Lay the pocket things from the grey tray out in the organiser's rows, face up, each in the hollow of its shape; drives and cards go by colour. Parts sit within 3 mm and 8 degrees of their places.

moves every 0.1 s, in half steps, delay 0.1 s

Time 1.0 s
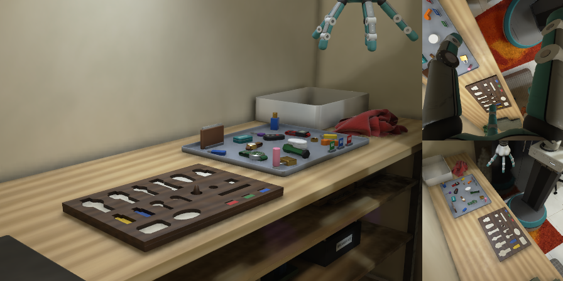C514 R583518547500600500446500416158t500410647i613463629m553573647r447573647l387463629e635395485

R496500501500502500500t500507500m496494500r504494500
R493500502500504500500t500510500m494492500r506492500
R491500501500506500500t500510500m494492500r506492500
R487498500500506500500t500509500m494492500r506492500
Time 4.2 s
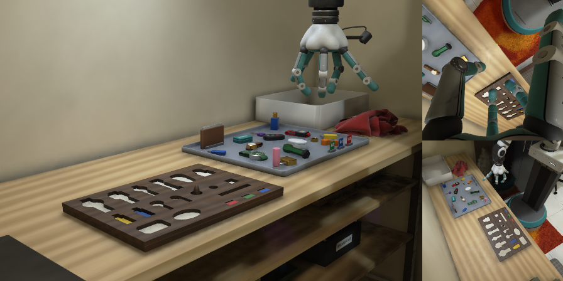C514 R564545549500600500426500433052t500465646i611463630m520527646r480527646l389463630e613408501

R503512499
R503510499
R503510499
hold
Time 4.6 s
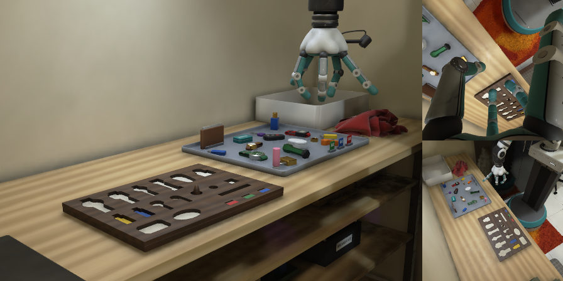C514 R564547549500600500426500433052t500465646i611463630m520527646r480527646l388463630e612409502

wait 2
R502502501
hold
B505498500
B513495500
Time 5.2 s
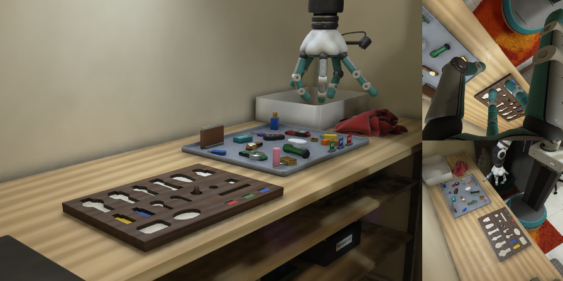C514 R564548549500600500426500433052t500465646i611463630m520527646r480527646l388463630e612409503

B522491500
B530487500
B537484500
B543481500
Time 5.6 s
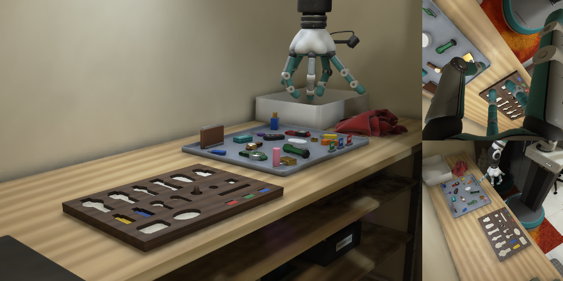C514 R558548558500600500426500433052t500465646i611463630m520527646r480527646l388463630e607409510

B546480501
B548480501
B547480500
B546481500
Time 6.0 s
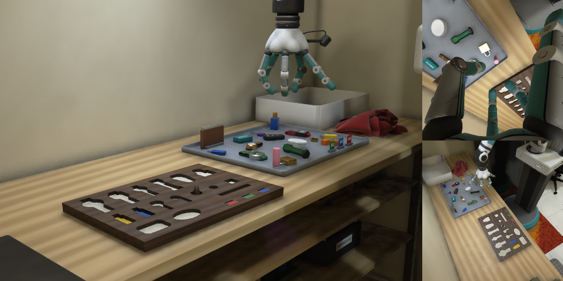C514 R545548576500600500426500433052t500465646i611463630m520527646r480527646l388463630e595409528

B542482500
B537484500
B530487500
B522491500
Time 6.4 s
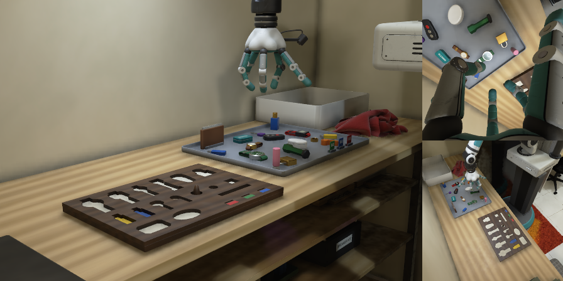C514 R535548592500600500426500433052t500465646i611463630m520527646r480527646l388463630e584409544

B513495500
hold
hold
hold
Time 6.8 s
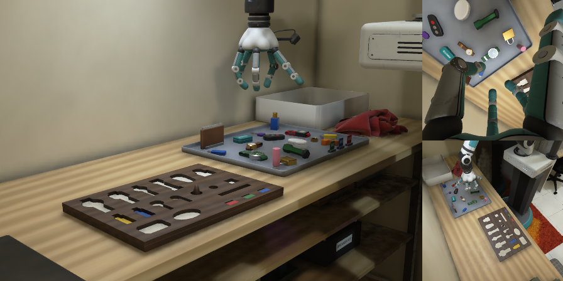C514 R532548596500600500426500433052t500465646i611463630m520527646r480527646l388463630e580409550

hold
hold
hold
hold
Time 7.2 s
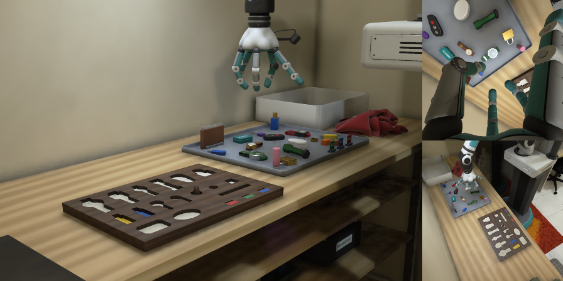C514 R532548596500600500426500433052t500465646i611463630m520527646r480527646l388463630e580409550

R503500499
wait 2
R502504501
R502512501e503506497
R503526499e504522495
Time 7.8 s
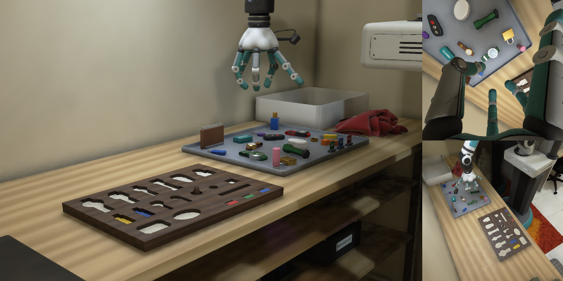C514 R532548596500600500426500433052t500465646i611463630m520527646r480527646l388463630e580409550

R503540499e504536495
R502550501e503542499
R502554501e499544502
R502550501e501540498
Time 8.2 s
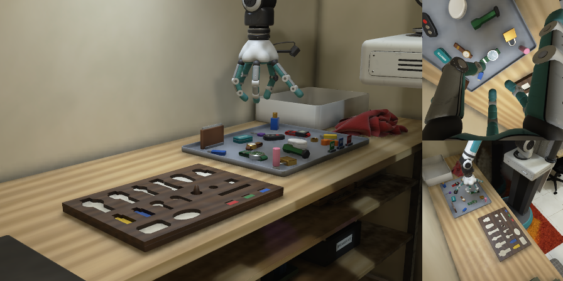C514 R532557596500600500426500433052t500465646i611463630m520527646r480527646l388463630e579417550

R503542499e504538495
R503540499e506538496
R503542499e504538495
R502544501e503538497
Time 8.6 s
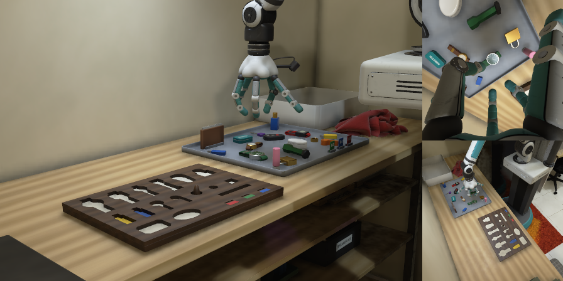C514 R532567596500600500426500433052t500465646i611463630m520527646r480527646l388463630e579426550

R502542501e503538497
R502538501e506536494
R502526501e509530490
R503512499
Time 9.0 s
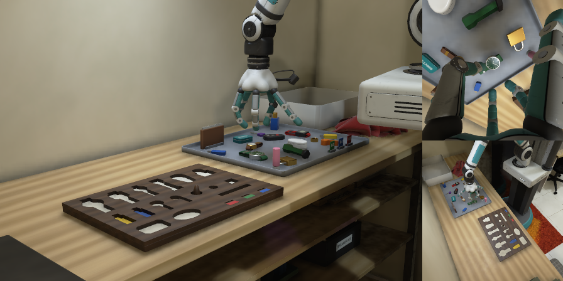C514 R532575596500600500426500433052t500465646i611463630m520527646r480527646l388463630e579435550

hold
hold
hold
hold
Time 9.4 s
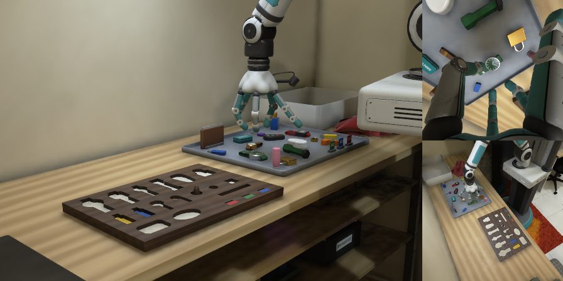C514 R532576596500600500426500433052t500465646i611463630m520527646r480527646l388463630e580437550

R500498500
R500496500
R500512500
R501534498
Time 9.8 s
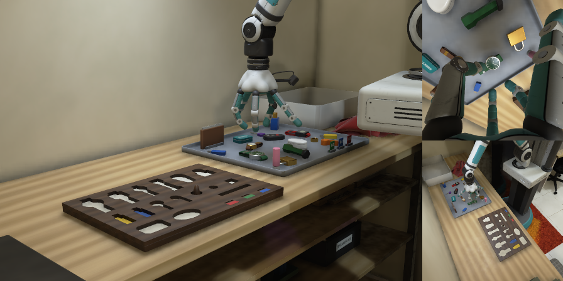C514 R532575596500600500426500433052t500465646i611463630m520527646r480527646l388463630e580437550

R501554498
R502562501
R502554501
R502536501
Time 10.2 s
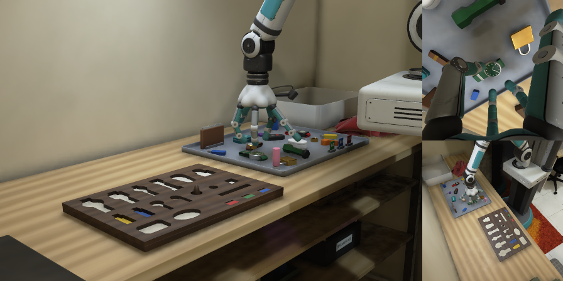C514 R532587596500600500426500433052t500465646i611463630m520527646r480527646l388463630e575442554

R503518499
hold
hold
hold
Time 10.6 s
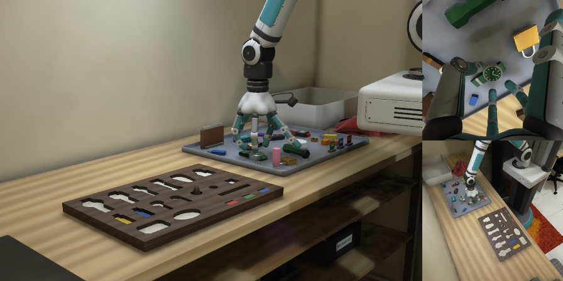C514 R532590596500600500426500433052t500465646i612463630m520527646r480527646l388463630e573444556

hold
hold
R502502501
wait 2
R503504499
R503508499
R502512501
R502512501
R502512501
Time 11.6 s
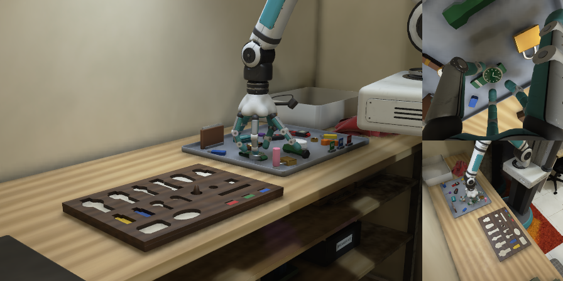C514 R532591596500600500426500433052t500465646i612463630m520527646r480527646l388463630e573445556

R502512501
R502512501
R503512499
R501512498
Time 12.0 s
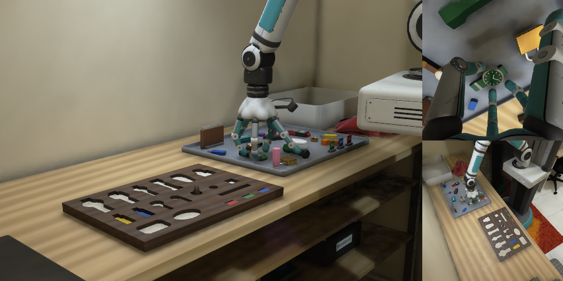C514 R532594596500600500426500433052t500465646i612463630m520527646r480527646l388463630e572447557

R501512498
R502508501
R502504501
hold
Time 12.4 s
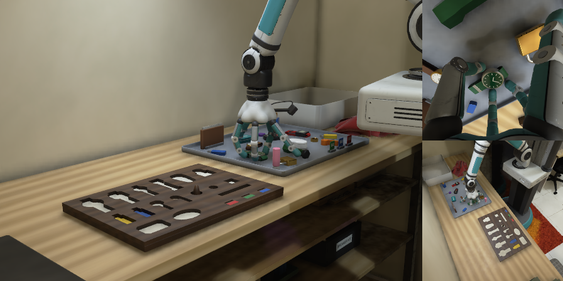C514 R532595596500600500426500433052t500465646i612463630m520527646r480527646l388463630e571448558

hold
Rt500508500m496494500r504494500
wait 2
Rt500504500m498497500
Rt500505500m497496500r502498500
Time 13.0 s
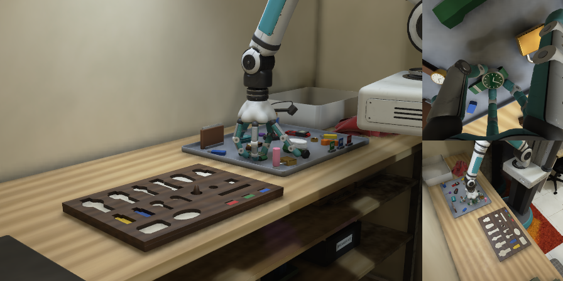C514 R532595596500600500426500433041t500472647i612463630m517523647r483523647l388463630e571448558

Rt500507499m495494499r503497500
Rt500508499m494493499r504496500
Rt500508497m494491497r505495499
Rt500509495m493490495r505494497
Rt500509494m494491496r506493496
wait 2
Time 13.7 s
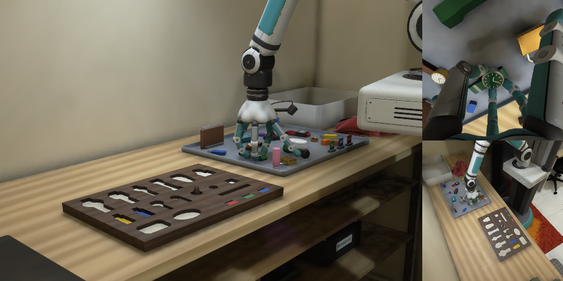C514 R532595596500600500426500433039t500473647i612463630m516522648r484522647l388463630e571448558

R501484498500502500500
R498462493500506500500
R483442480502518501500
R466436462500534500500
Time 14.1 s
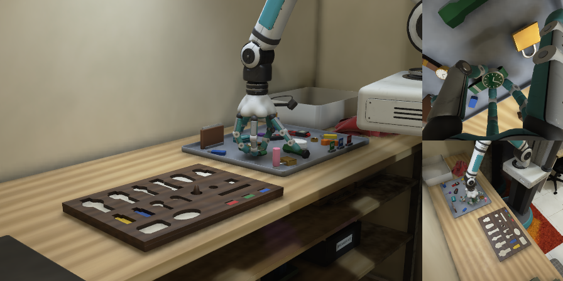C514 R531592595500600500425500434039t500472647i612463630m516522648r484522647l388463630e572445556

R443448442500554500500
R430470425500568500500
R422488416499576502500
R420496416499580502500
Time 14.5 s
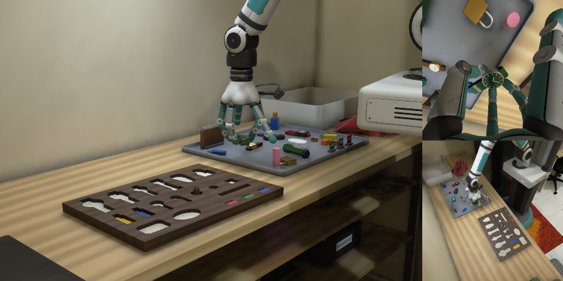C514 R518581581500600501404501472039t500472647i612463630m516522648r484522647l388463630e572440546

R420500416497580501500
R420502416497580501500
R422502416499580502500
R422500414499580502500
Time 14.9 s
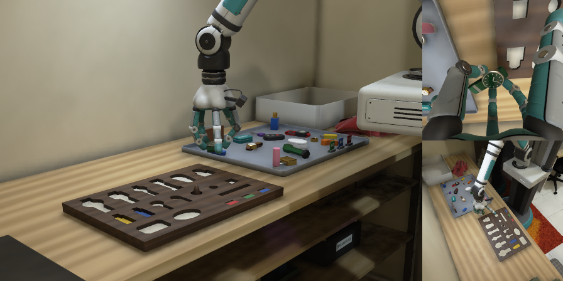C514 R500580563500600500405500531039t500472647i612463630m516522648r484522647l388463630e564442538

R421500414499580502500
R419500413499582502500
R417502412497584501500
R417504411497584501500
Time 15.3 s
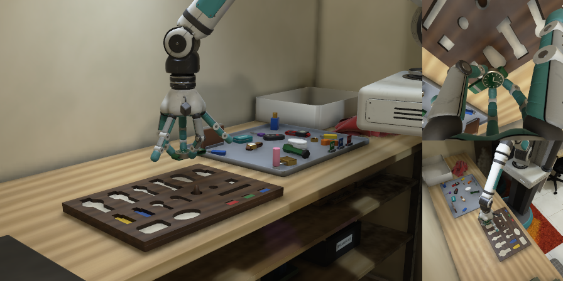C514 R482580544500600501439499580039t500472646i612463630m516522648r484522647l388463630e555447529

R417506411499582502500
R417506411499582502500
R417508412499584502500
R417510412499584502500
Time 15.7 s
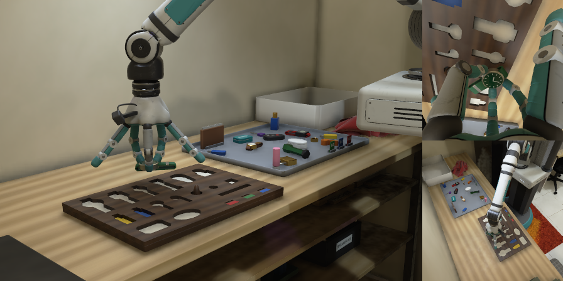C514 R463582524500600500497500600039t500472646i612463630m516522648r484522647l388463630e546457520

R422514416499580502500
R427518420499574502500
R438522432499564502500
R450522446499552502500
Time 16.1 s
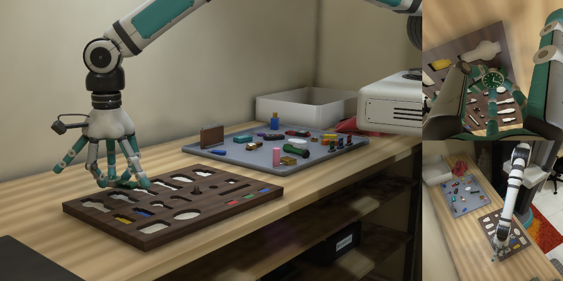C514 R446585506501600501552499586039t500472646i612463630m516522648r484522647l388463630e536472511

R467522466499536502500
R483522482499520502500
R494516492
hold
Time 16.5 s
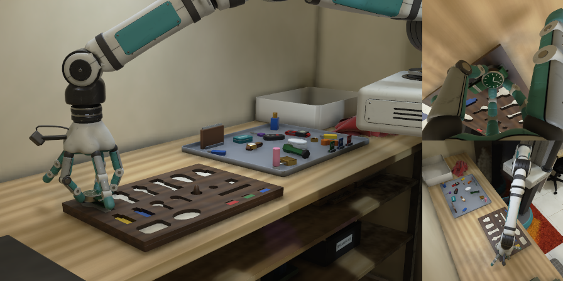C514 R439590500501600501570499571039t500472646i612463630m516522648r484522647l388463630e532485507

R502500501499500502500
hold
hold
R505498504
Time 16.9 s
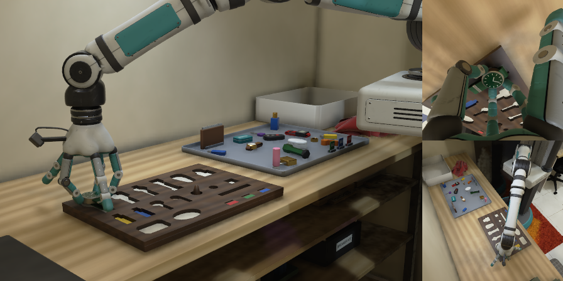C514 R439590500500600500570500571039t500472646i612463630m516522648r484522647l388463630e532485507

R506498506
R505502504
R504508501
R502510501
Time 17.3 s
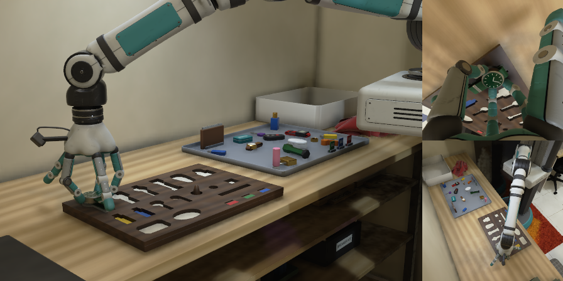C514 R440590500500600500570500571039t500472646i612463630m516522648r484522647l388463630e532485507

R502508501
R502506501t500501500m499499498r500500499
Rt500502500m500499498r501500498
Rt500504500m501499498
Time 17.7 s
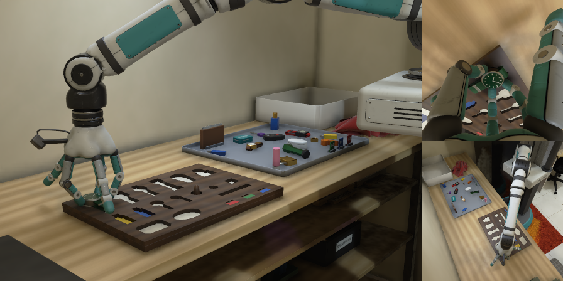C514 R440592500500600501570500571040t500472647i612463630m516523647r484522647l388463630e532486507

R504504501t500506499m500497497r502499497
Rt500506499m499496498r503498498
Rt500502499i501500499m499498499r501499499l499500499
Rt500499499i501500500m499500501r499500501l499500500
